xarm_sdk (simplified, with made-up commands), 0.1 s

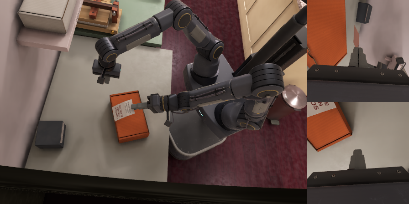R 615 -199 150, 4 -1 -100, 87 -48 4, 0. L 548 -33 158, 85 -36 -39, 39 -6 92, 0. Base. Camera 743 281 1027, -29 -32 -90, -90 40 15
right.set_servo_cartesian([615.4, -199.3, 150.3, 177.9, -0.8, 61.1])
right.set_gripper_position(0)
left.set_servo_cartesian([548.4, -32.6, 157.5, 113.0, 5.2, 69.1])
left.set_gripper_position(2)
base.move(0.0, 0.0, 0.0)

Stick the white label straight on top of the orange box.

right.set_servo_cartesian([615.2, -199.3, 150.5, 177.9, -0.8, 61.1])
right.set_gripper_position(3)
left.set_servo_cartesian([548.5, -34.0, 156.8, 113.0, 5.2, 69.1])
left.set_gripper_position(0)
base.move(-0.1, 0.0, 0.0)
